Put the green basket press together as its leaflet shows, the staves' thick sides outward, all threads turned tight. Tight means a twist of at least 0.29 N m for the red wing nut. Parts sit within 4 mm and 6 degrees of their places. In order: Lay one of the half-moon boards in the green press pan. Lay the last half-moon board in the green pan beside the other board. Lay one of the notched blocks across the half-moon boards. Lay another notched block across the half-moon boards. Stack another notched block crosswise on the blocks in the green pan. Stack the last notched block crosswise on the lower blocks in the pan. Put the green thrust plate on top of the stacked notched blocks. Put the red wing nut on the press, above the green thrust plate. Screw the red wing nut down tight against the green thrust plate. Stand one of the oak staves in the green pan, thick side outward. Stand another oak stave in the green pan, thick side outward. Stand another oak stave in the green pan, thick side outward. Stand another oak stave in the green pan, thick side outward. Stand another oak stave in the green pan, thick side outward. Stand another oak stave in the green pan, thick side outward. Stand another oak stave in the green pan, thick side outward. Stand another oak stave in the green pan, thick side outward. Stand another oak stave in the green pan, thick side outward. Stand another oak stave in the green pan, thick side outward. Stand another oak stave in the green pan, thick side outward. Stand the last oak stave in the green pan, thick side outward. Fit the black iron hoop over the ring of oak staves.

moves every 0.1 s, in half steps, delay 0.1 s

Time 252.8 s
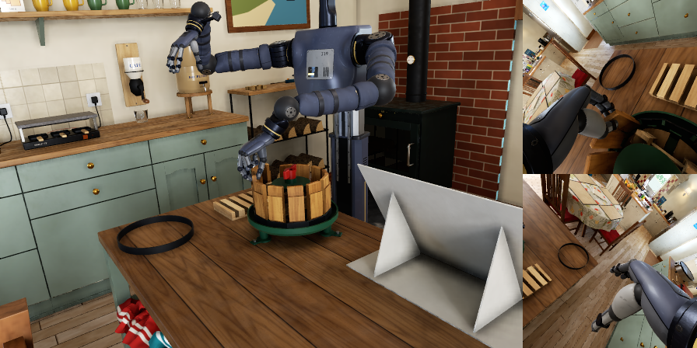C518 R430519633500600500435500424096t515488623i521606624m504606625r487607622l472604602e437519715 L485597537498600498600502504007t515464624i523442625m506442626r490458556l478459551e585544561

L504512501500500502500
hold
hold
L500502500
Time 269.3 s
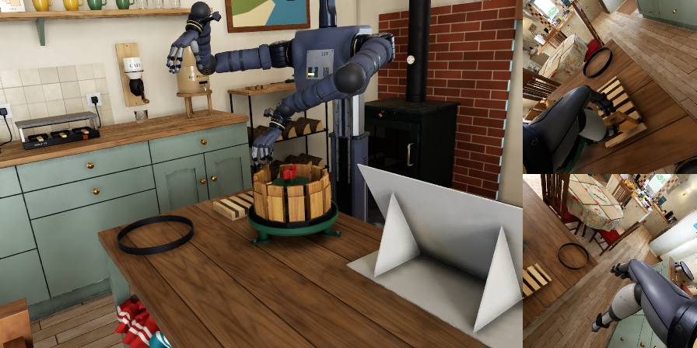C518 R430519633500600500435500424096t515488623i521606624m504606625r487607622l472604602e437519715 L492609611500600500583500555021t515471625i523435625m506435625r491460566l479461559e563532567

hold
hold
L502500498t500494500i500504500m500505500
L502502498
L500504500t500494500i500505500m500505500
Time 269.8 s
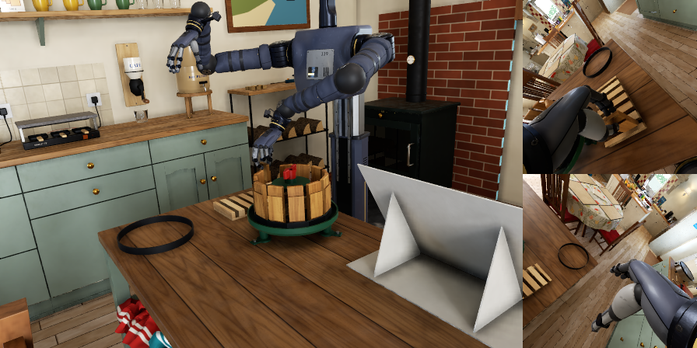C518 R430519633500600500435500424096t515488623i521606624m504606625r487607622l472604602e437519715 L492609611500600500583500555014t515467625i523438625m506438625r491460566l479461559e563533567

L500504500t500494500i500505500m500505500
Lt500494500i500505500m500505500
Lt501498499i500501500m500501500
Lt501492497i500502499m500502498l500500499
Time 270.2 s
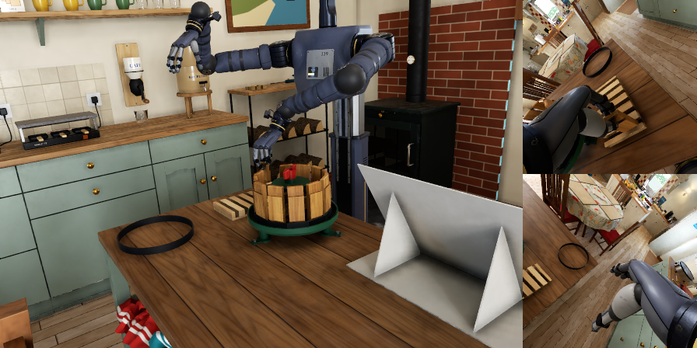C518 R430518633500600500435500424096t515488623i521606624m504606625r487607622l472604602e437519715 L492610611500600500583500555009t514465626i524441626m506441626r491460566l479461559e563533567

Lt502486495i499504498m499504497r500500497l501500498
L500496500t502484494i499506497m499506497l501500497
L500474500i499507497
L500448498500498500500t501486495m500507497r499500497l501500497
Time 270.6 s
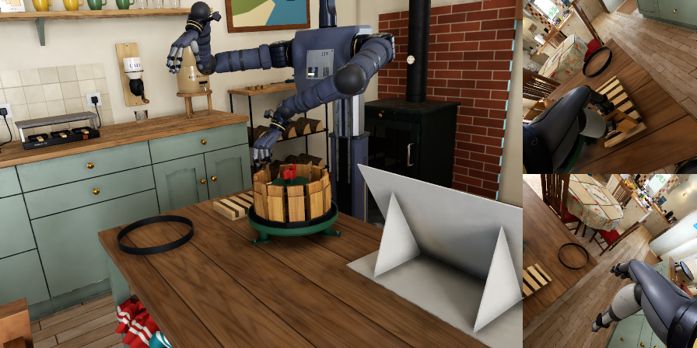C518 R430519633500600500435500424096t515488623i521606624m504606625r487607622l472604602e437519715 L492608611500600500583500555007t515463624i524441625m506441625r491460563l479461557e563532567

L494422489500486500500e497456492
L490408479502474500500r500500497l500500498e493448495
L485404472500466500500i498507498r500499497l500500498e491450497
L484408468500462498500e488454502
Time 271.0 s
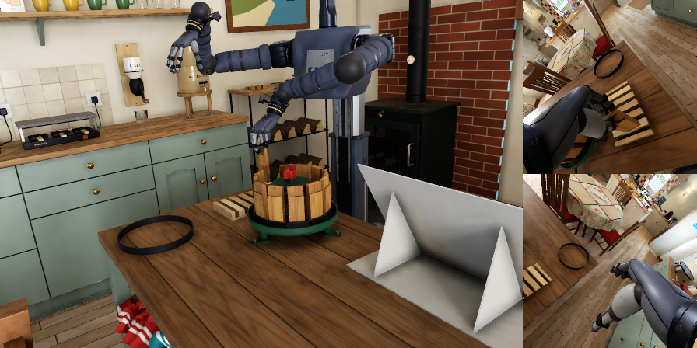C518 R430518633500600500435500424096t515488623i521606624m504606625r487607622l472604602e437519715 L490590607499600500573500568007t515463624i524441625m506441625r490460560l479461554e563522565

L482410469500462498500r500499497l500499498e487456504
L482410467500462500500e483456507
L484412466500462500500e484456511
L484414466500462500500r499499499l500499499e486456511
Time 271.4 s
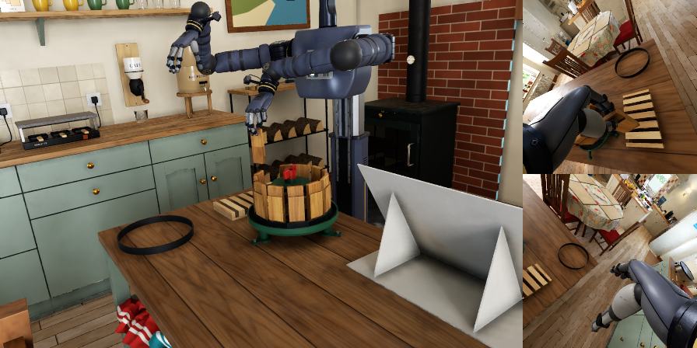C518 R430518633500600500435500424096t515488623i521606624m504606625r487607622l472604602e437519715 L487571599500600501551500586007t515463624i523441625m506441625r490459557l479460552e560513567

L486418466500462500500e482458515
L487426464500462498500e485448517
L487440462498462498500e485444519
L489458459498462500500e487452519
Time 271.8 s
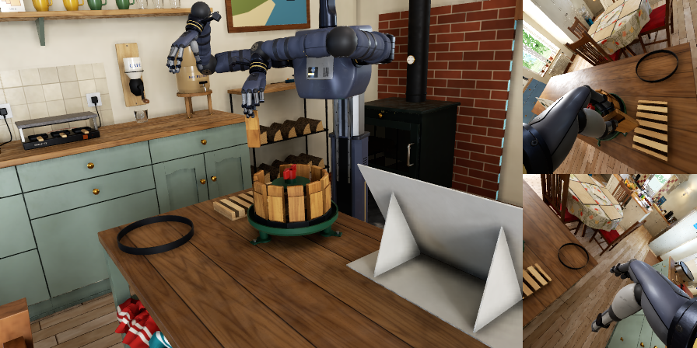C518 R430518633500600500435500424096t515488623i521606624m504606625r487607622l472604602e437519715 L484555592500600500524500597007t515463624i523441625m506441625r490458556l478459551e557502570

L494486456500464500500e492466514
L499514451500464500500e493490507
L503542447500464500500e492520501
L508564444498464500500e493536497
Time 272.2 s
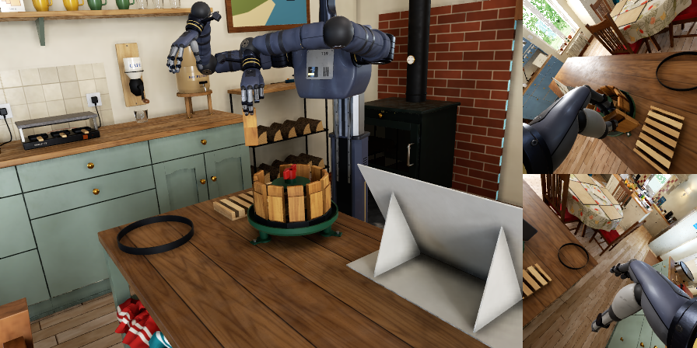C518 R430518634500600500435500424096t515488623i521606624m504606625r487607622l472604602e437519715 L483557582500600500497500600007t515463624i523441625m506441625r490458556l478459551e555500572

L514574441498462500500
L518572442500462500500
L527570446500462500500
L535568449498462500500
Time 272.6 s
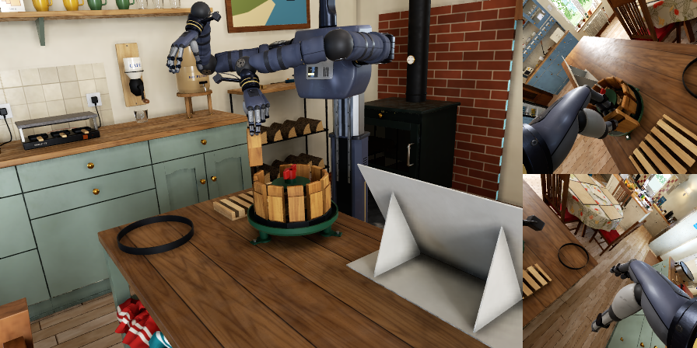C518 R430519633500600500435500424096t515488623i521606624m504606625r487607622l472604602e437519715 L487572569500600500469500595007t515463624i523441625m506441625r490458556l478459551e555510570

L544566453498462500500
L547564459500466500500e523538484
Re500498502 L537556471500476500500e516528489
L520544486500488500500e506522497
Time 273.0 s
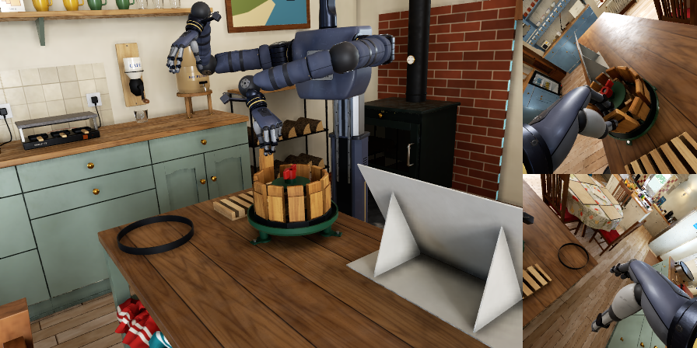C518 R430519633500600500435500424096t515488623i521606624m504606625r487607622l472604602e437520715 L496586561500600500448500585007t515463624i523441625m506441625r490458556l478459551e559518567

L508524497
L502510502500498500500
L500500500
L500500500
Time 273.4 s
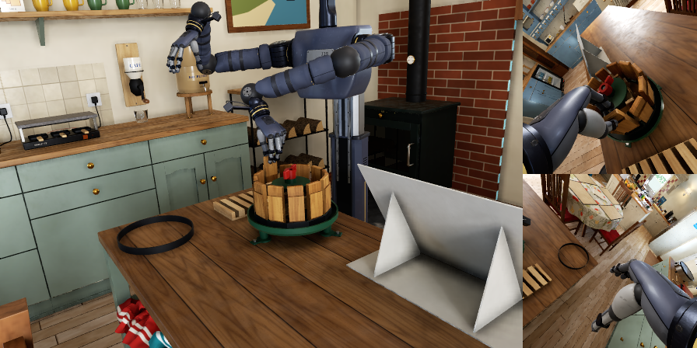C518 R430519634500600500435500424096t515488623i521606624m504606625r487607622l472604602e437519715 L497590560500600500445500584007t515463624i523441625m506441625r490458556l478459551e559520567

hold
hold
L502508500500502500500
L502518498
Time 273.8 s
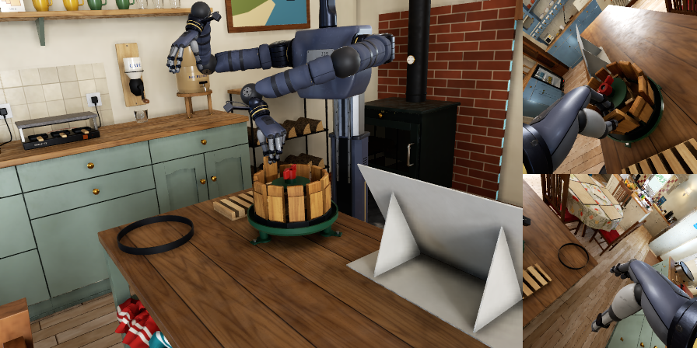C518 R430519633500600500435500424096t515488623i521606624m504606625r487607622l472604602e437519715 L497590560500600500446500584007t515463624i523441625m506441625r490458556l478459551e559520567

L502522498
L500520500
L498520502498500500500
L497522505496500499500
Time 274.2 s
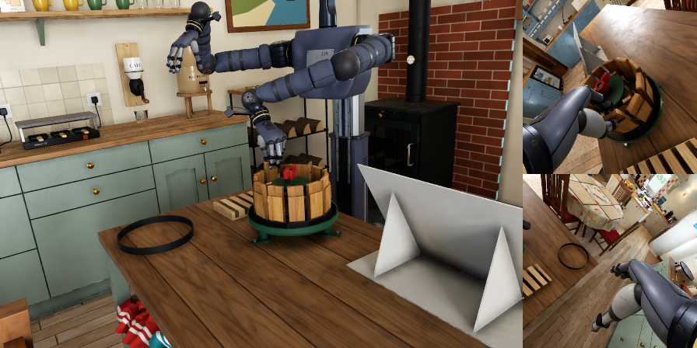C518 R430519633500600500435500424096t515488623i521606624m504606625r487607622l472604602e437519715 L497595560500600500446500584007t515463624i523441625m506441625r490458556l478459551e559523568

L497524507495500497500
L497522507495500497500
L498514502
hold
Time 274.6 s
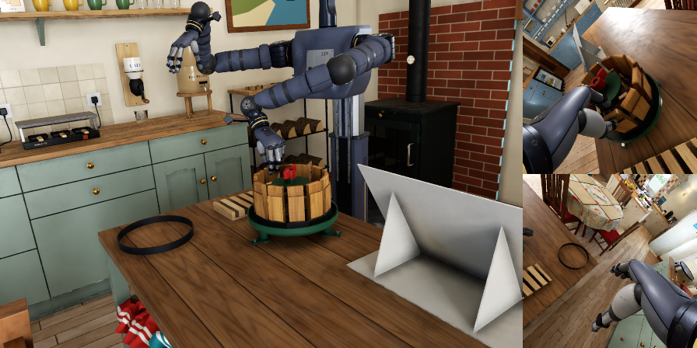C518 R430519633500600500435500424096t515488623i521606624m504606625r487607622l472604602e437519715 L497600561502600497446504584007t515463624i523441625m506441625r490458556l478459551e556526570

Lt500487496i499508498r500499499l500499500
hold
Lt500490497i499506498m500506498
Lt500496499i500501499m500502499
L500498500t501500500i500499500m500499500r500501500l500501500
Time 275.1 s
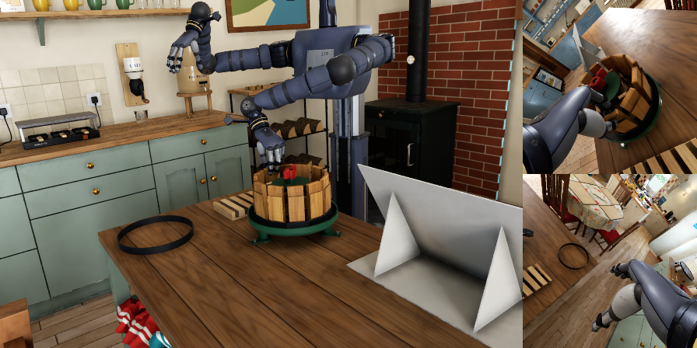C518 R430519633500600500435500424096t515488623i521606624m504606625r487607622l472604602e437519715 L497599561502600497446504584008t514464625i524441625m507441625r490457556l478458551e557526570

L500496500t500502500i500497500m500497500
L500496500t500503500i500496500m500496500
Lt500504500i500495500m500496500
Lt500505500i500497500r500502503l501501504
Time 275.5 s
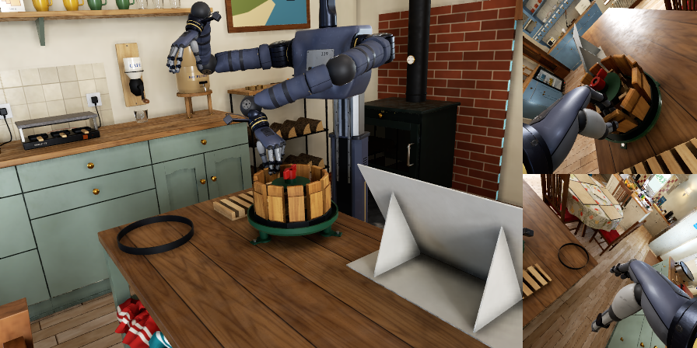C518 R430519633500600500435500424096t515488623i521606624m504606625r487607622l472604602e437519715 L497599561502600497446504584015t514467625i524437625m507437625r490458556l477459551e557526570

Lr500501506l501501503
Lr500501505l501501506
L502496500
L502476502r500500502l501500504
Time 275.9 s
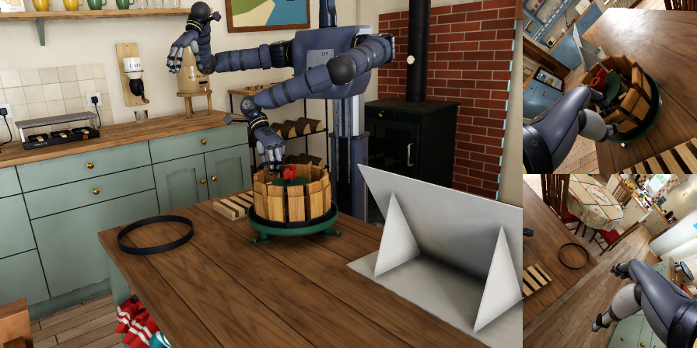C518 R430519633500600500435500424096t515488623i521606624m504606625r487607622l472604602e437519715 L497599561502600497446504584020t514471625i524435625m507435625r490460562l478461557e557526570

L503454506r500500502e503470493
L512434520r500500502e510458488
L523420537r500500502l500500501e516452485
Re500502500 L531412545r500500502e514428489
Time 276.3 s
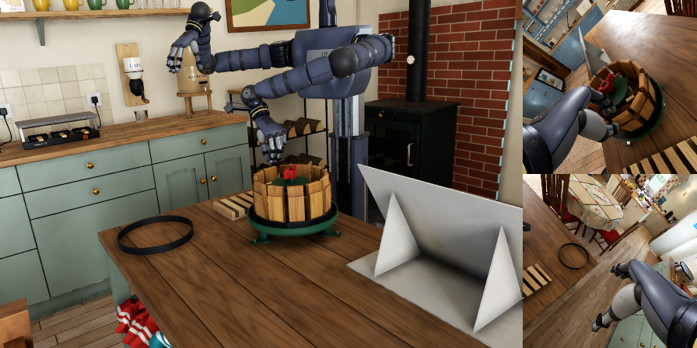C518 R430519633500600500435500424096t515488623i521606624m504606625r487607622l472604602e437519715 L499586565502600496446504584020t514471625i524435625m507435625r490460564l479461559e559518568

L531410549r500500502e510400498
L536414554e506390509
L538420562e506390519
L543432569e505396528
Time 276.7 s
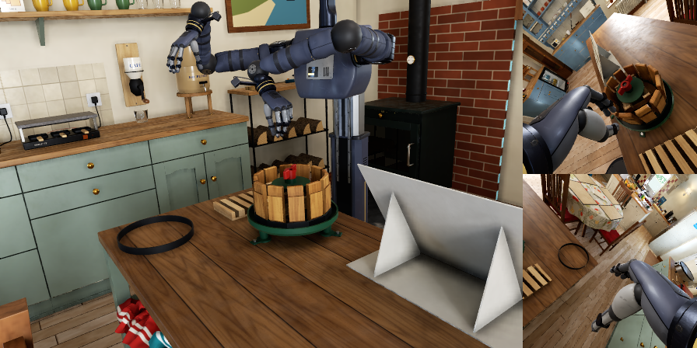C518 R430519633500600500435500424096t515488623i521606624m504606625r487607622l472604602e437519715 L506568577501600496446504584020t514471625i524435625m507435625r490460566l478461559e561496569

L548448577e504408532
L551476580e496436531
L551502578e488470525
L542512562
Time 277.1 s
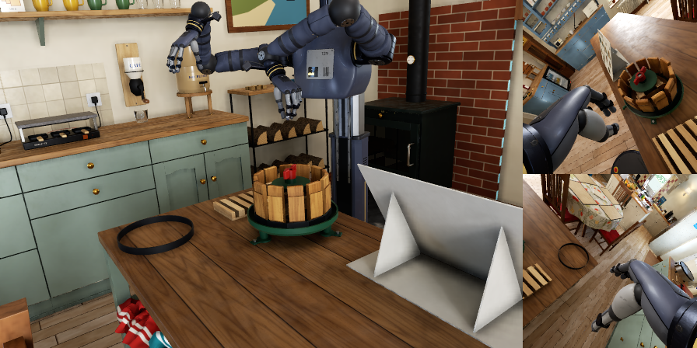C518 R430518634500600500435500424096t515488623i521606624m504606625r487607622l472604602e437519715 L517561593501600496446504584020t514471625i524435625m507435625r490460566l478461559e560482575

L526512544
L512506522
L505502507
hold
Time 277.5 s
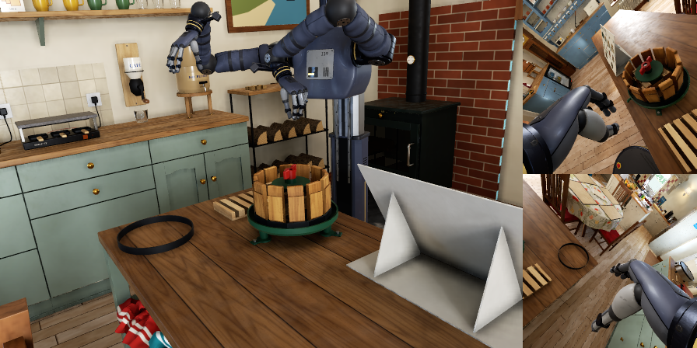C518 R430519633500600500435500424096t515488623i521606624m504606625r487607622l472604602e437519715 L520563599502600496446504584020t514471625i524435625m507435625r490460566l478461559e559482576

hold
hold
R500504500 L500506500
R500512500e500514500 L500514500e498512502
R500522500e500526498 L500522500e500522502
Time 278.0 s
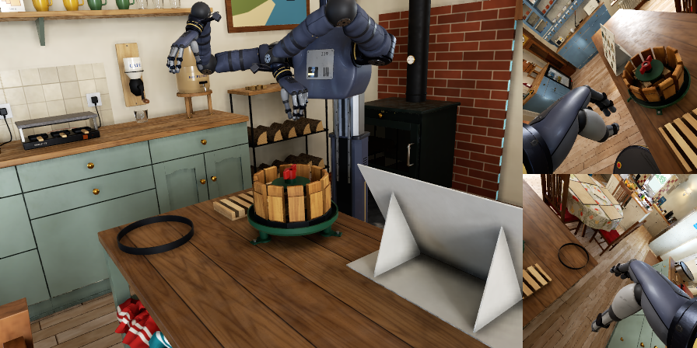C518 R430520633500600500435500424096t515488623i521606624m504606625r487607622l472604602e437520716 L520564599502600497446504584020t514471625i524435625m507435625r490460566l478461559e559483576

R500532500e500534498 L500530500e500532502
R500538500e500538500 L500538500e500540500
R500546500e500544502 L500546500e498546500
R500554500e501548504 L500554500e496550499
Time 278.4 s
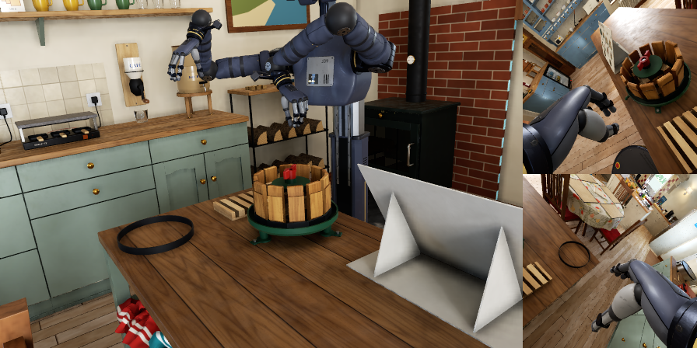C518 R430528633500600500435500424096t515488623i521606624m504606625r487607622l472604602e437528716 L520573599502600497446504584020t514471625i524435625m507435625r490460566l478461559e559491576

R500550500e501544504 L500548500e496546501
R502542500e500540500 L500542500e498542500
R502538500e500540500 L500540500e500540500
R502540500e500542500 L502542500e500542500
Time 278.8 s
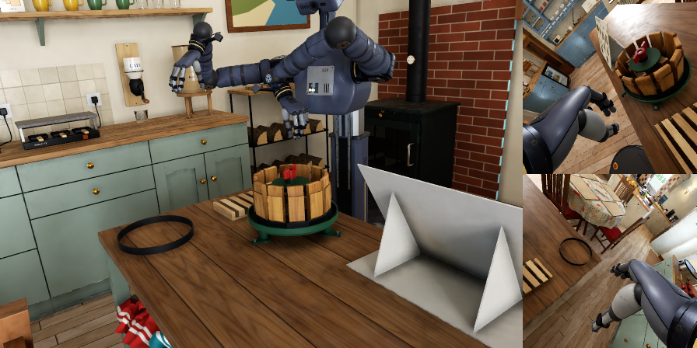C518 R430538633500600500435500424096t515488623i521606624m504606625r487607622l472604602e437538716 L520583599502600497446504584020t514471625i524435625m507435625r490460566l478461559e558501576

R500540500e500540500 L502540500e500540500
R500538500e500538500 L500536500e500538500
R500536500e500538500 L500536500e500538500
R502536500e500538500 L500538500e500538500
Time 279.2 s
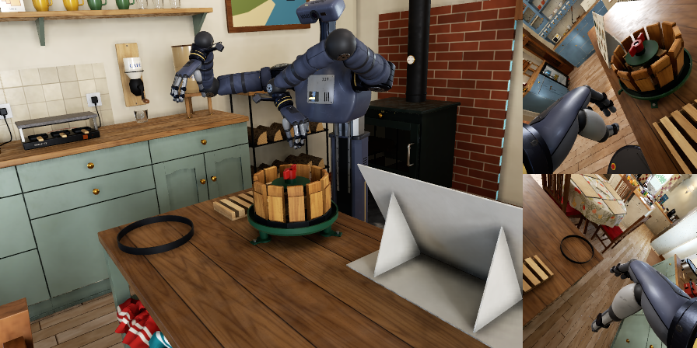C518 R430547633500600500435500424096t515488623i521606624m504606625r487607622l472604602e437546716 L520591599502600497446504584020t514471625i524435625m507435625r490460566l478461559e558509576

R502536500e500538500 L500538500e500538500
R500538500e500538500 L500538500e500538500
R500538500e500538500 L502538500e500538500
R500538500e500538500 L502536500e500538500
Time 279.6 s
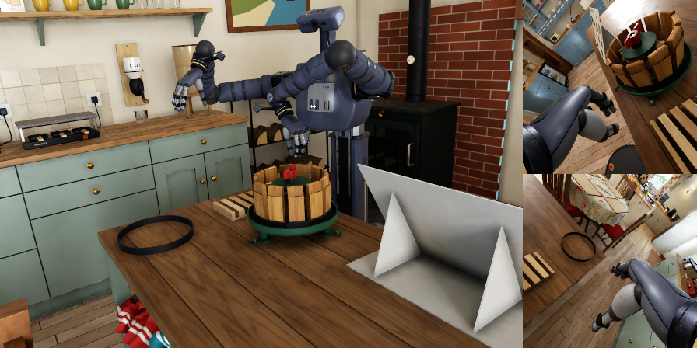C518 R430555633500600500435500424096t515488623i521606624m504606625r487607622l472604602e437554716 L520599599502600497446504584020t514471625i524435625m507435625r490460566l478461559e558518576

R500538500e500538500 L500536500e500538500
R500536500e500538500 L500536500e500538502
R500538500e500540500 L500540500e500540502
R500544500e500544500 L500544500e498544500
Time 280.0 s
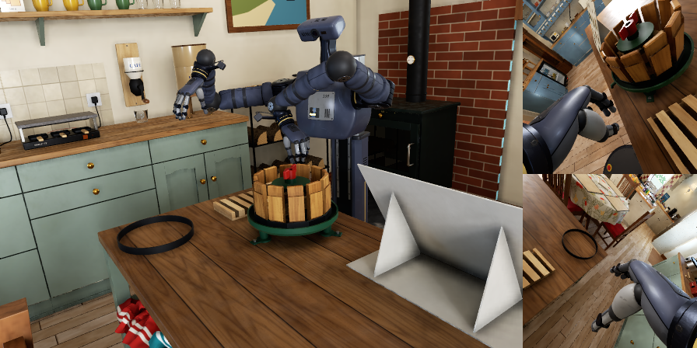C518 R430563633500600500435500424096t515488623i521606624m504606625r487607622l472604602e437563716 L520608599502600497446504584020t514471625i524435625m507435625r490460566l478461559e558526576

R502540500e500542500 L500540500e498540500
R502538500e500538500 L500538500e500538500
R500538500e500538500 L502538500e500540500
R500536500e500538500 L502536500e500538500
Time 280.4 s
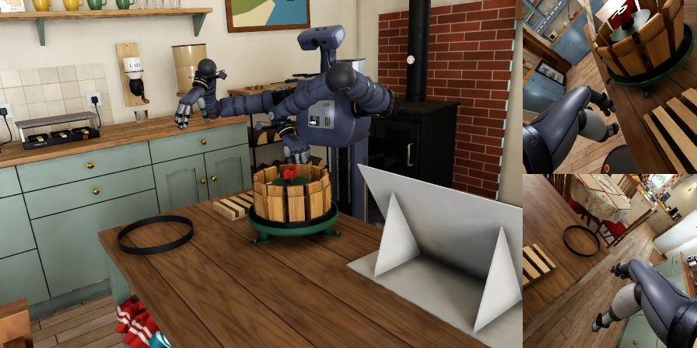C518 R430572633500600500435500424096t515488623i521606624m504606625r487607622l472604602e437571716 L520616599502600497446504584020t514471625i524435625m507435625r490460566l478461559e558535576

R500534500e500536500 L500534500e500536502
R500540500e500540500 L500540500e498540502
R500540502e500540500 L500540500e498540500
R502534500e500536498 L500534500e500536500
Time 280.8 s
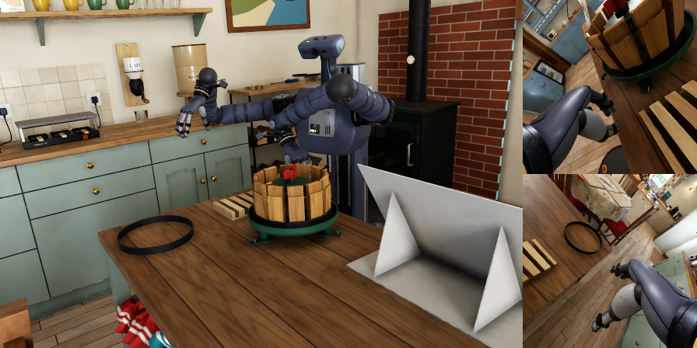C518 R430580633500600500435500424096t515488623i521606624m504606625r487607622l472604602e437580716 L520624599502600497446504584020t514471625i524435625m507435625r490460566l478461559e558543576

R502524500e499530494 L500524500e504530501
R500514500e499522494 L502514500e504520501
hold
hold
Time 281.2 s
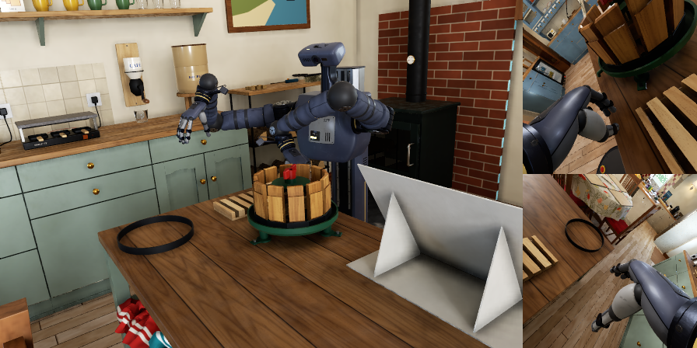C518 R430583633500600500435500424096t515488623i521606624m504606625r487607622l472604602e437584715 L520628599502600497446504584020t514471625i524435625m507435625r490460566l478461559e559547576

L500502502
hold
R500502500
hold
Rr500498500 L500500500
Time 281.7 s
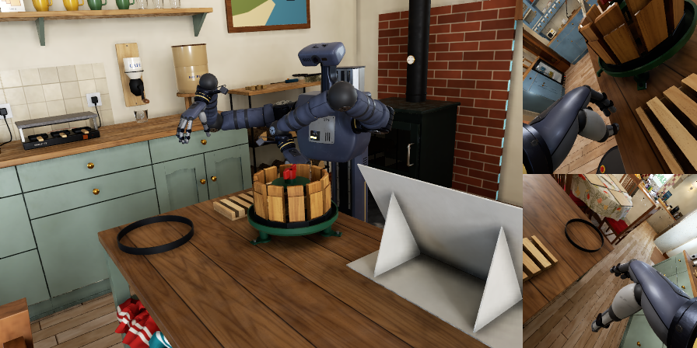C518 R430584633500600500435500424096t515488623i521606624m504606625r487607622l472604602e437584715 L520628599502600497446504584020t514471625i524435625m507435625r490460566l478461559e559547576

Ri501500500m501500500r500475500l501490505
Ri502500500m502500500r501445484l504460505
Ri502500500r502441459l507438483
Rr502462446l506448457
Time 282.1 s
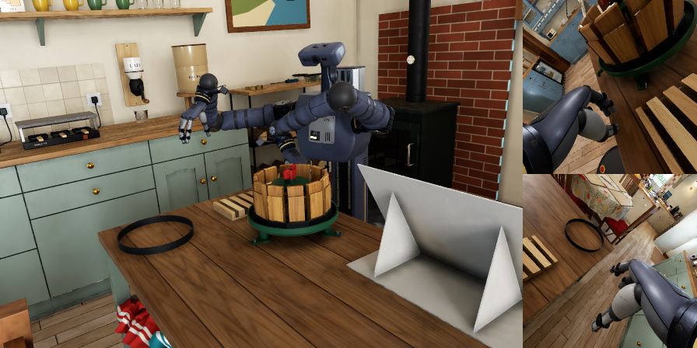C518 R430584633500600500435500424096t515488623i523605624m506606625r488552605l476562606e437584715 L520628599502600497446504584020t514471625i524435625m507435625r490460566l478461559e559547576

Rr502488462l503476456
Rl500498474
Rl500500493
R501504496t500505501i501492501m500495500r500500499l500501496
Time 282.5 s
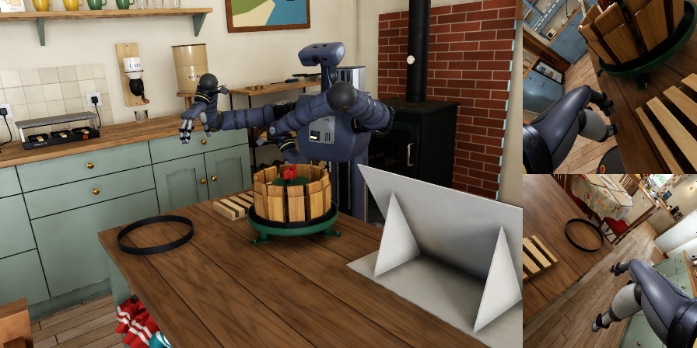C518 R430584633500600500435500424096t515488623i523606624m506606625r490540567l478539562e437584715 L520628599502600497446504584020t514471625i524435625m507435625r490460566l478461559e559547576

R498514476500498500500t500512501i501485501m500488500
R494528454t500512501i500486501m500488500
R489544431500496500500t500513500i500489500m500488500
R487554417500494500500t500512500i500489500m500488500
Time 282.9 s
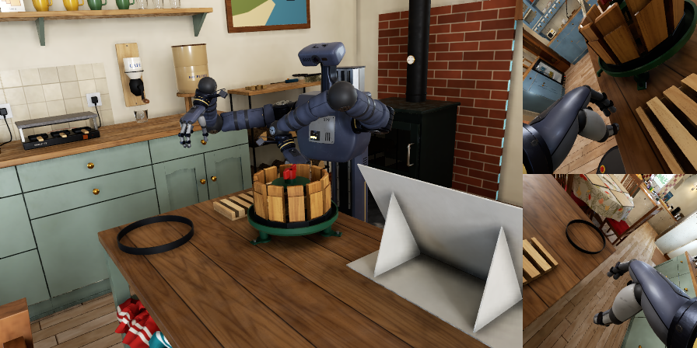C518 R428589625501600500437500423075t515501624i524589626m506593625r490540567l478539560e437586709 L520628599502600497446504584020t514471625i524435625m507435625r490460566l478461559e559547576

R486556409500494500500t500513500i500489500m500488500
R486556409498496502500t500513500i500489500m501488500
R486556409498496502500t500511500i500488500m501488500
R486558409498494500500t500510500i500494500m500488500
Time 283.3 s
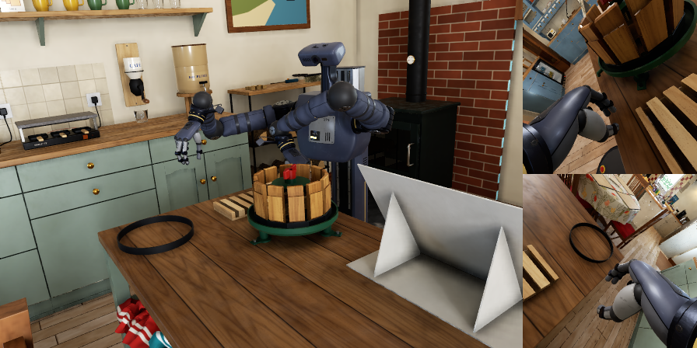C518 R425601605500600500440501420044t515517624i524575626m507578625r490540567l478539560e438590696 L520628599502600497446504584020t514471625i524435625m507435625r490460566l478461559e559547576

R486558409498494500500t500507500i500494500m500495500
R485556407498496502500t500502500m500496500
R485556407498496502500i500499500m500499500
R486556409498494502500t500505499i500496499m500495499r500500499
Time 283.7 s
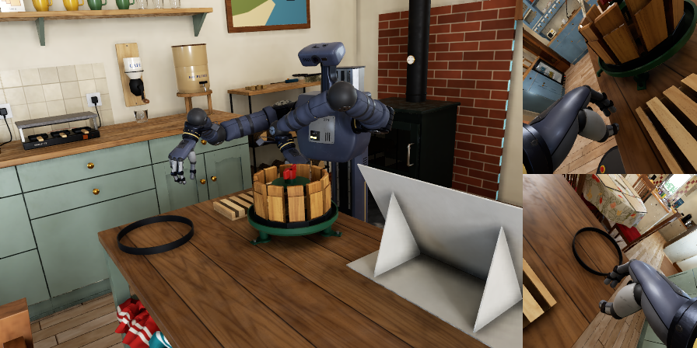C518 R423614586501600501443501418033t515522624i524569626m506570625r490540567l478539560e443593681 L520628599502600497446504584020t514471625i524435625m507435625r490460566l478461559e559547576

R486554413498494502500t500502500i500500499m500499500
R488552421498496500500t500505499i500497499m500498499
R492546445498498500500t500499500i500502500m500501500
R495536470
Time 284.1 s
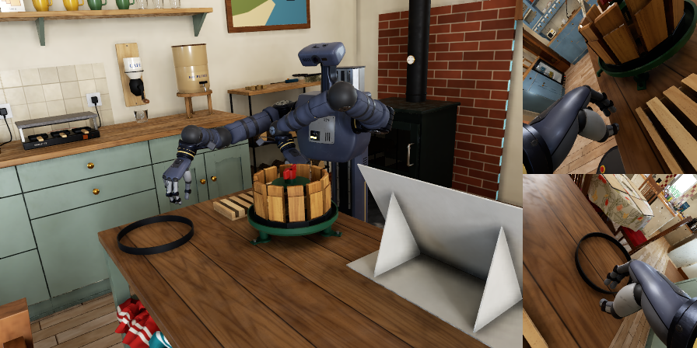C518 R420625570501600501446501416027t515526624i524568625m506568625r490540566l478539559e449594667 L520628599502600497446504584020t514471625i524435625m507435625r490460566l478461559e559547576

R496520489498500502500
R498508498
R500502500
hold
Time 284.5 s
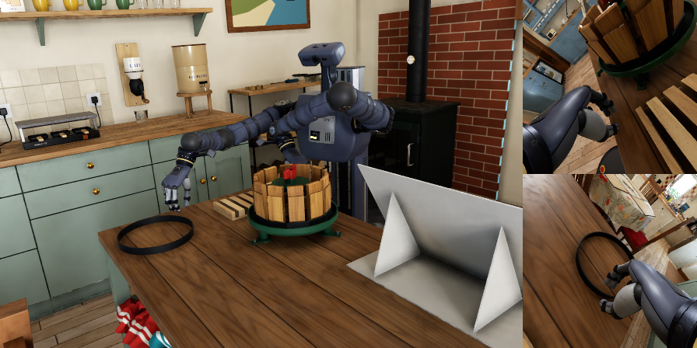C518 R420628568500600500446500416030t515524624i524569625m506569625r490540566l478539559e450595665 L520628599502600497446504584020t514471625i524435625m507435625r490460566l478461559e559547576

hold
hold
R500518500e504516499
R502538500
R502548502
